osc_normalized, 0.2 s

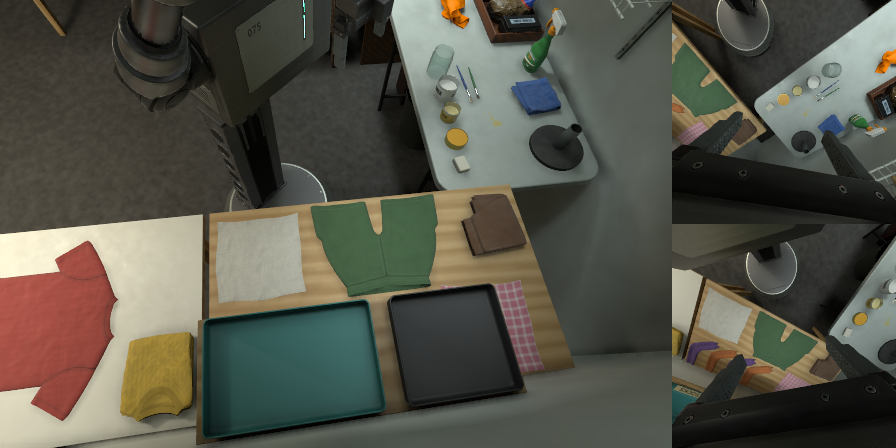R 323 45 1339, -1 0 -100, 0 100 0, 110. L 392 472 1382, -1 0 -100, 0 100 0, 110. Base. Camera 646 -440 1831, -22 32 -92, 76 65 5

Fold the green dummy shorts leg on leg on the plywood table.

[0.002, -0.002, 0.000, 0.000, 0.000, 0.000, -1.00, 0.002, -0.002, 0.000, 0.000, 0.000, 0.000, -1.00, -0.012, 0.000, 0.001]
